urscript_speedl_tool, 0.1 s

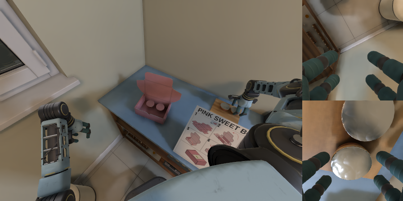R 572 625 438, 14 99 5, 30 -9 95, 59, tips 18 -37 131, 19 38 131, -19 38 131, -19 -38 131. L -360 571 236, -2 100 0, -91 -1 -41, 37, tips 19 27 131, 19 -27 131, -19 -26 131, -19 27 131. Base. Head -26 50. Camera 674, 0 77 64, 100 0 0

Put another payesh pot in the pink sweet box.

speedl(in_tool([0.002, 0.004, 0.028, 0.00, 0.00, 0.00]), a=5) # right
rq_move(140) # right
set_thumb([0.000, 0.018, 0.000]) # right
set_index([0.000, -0.018, 0.000]) # right
set_middle([0.000, -0.017, 0.000]) # right
set_ring([0.000, 0.017, 0.000]) # right
speedl(in_tool([0.000, 0.000, 0.000, 0.00, 0.00, 0.00]), a=5) # left
rq_move(170) # left
set_thumb([0.000, 0.000, 0.000]) # left
set_index([0.000, 0.000, 0.000]) # left
set_middle([0.000, 0.000, 0.000]) # left
set_ring([0.000, 0.000, 0.000]) # left
set_base([0.000, 0.000, 0.00])
set_head([0.00, 0.00])
